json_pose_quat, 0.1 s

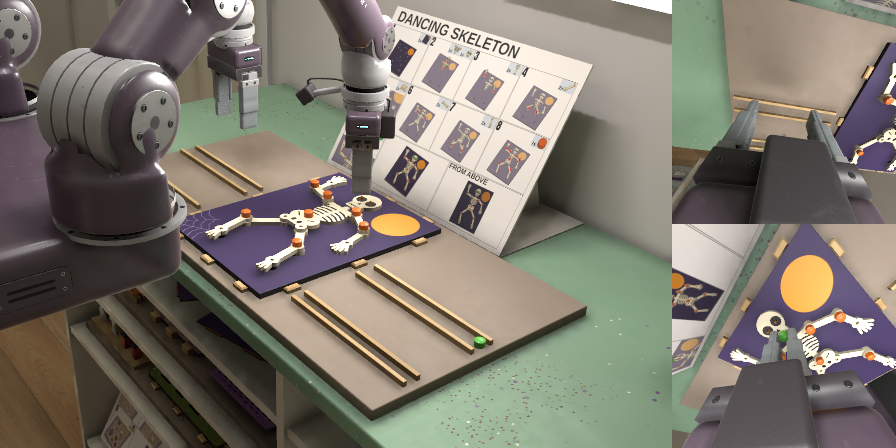R 520 -5 72, -1 -1 -100, -66 -76 1, 13. L 467 275 107, 0 -1 -100, 0 -100 1, 70. Base. Camera -231 -925 610, 54 71 -46, 80 -60 2
{"right": {"position": [0.520, -0.005, 0.072], "rotation": [0.006, 0.937, -0.350, -0.002], "gripper": 0.013}, "left": {"position": [0.467, 0.275, 0.107], "rotation": [0.003, 1.000, 0.000, -0.002], "gripper": 0.070}, "base": [0.000, 0.000, 0.000]}

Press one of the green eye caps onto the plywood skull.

{"right": {"position": [0.534, 0.014, 0.061], "rotation": [0.001, 0.926, -0.378, 0.000], "gripper": 0.000}, "left": {"position": [0.467, 0.274, 0.107], "rotation": [0.003, 1.000, 0.000, -0.003]}}
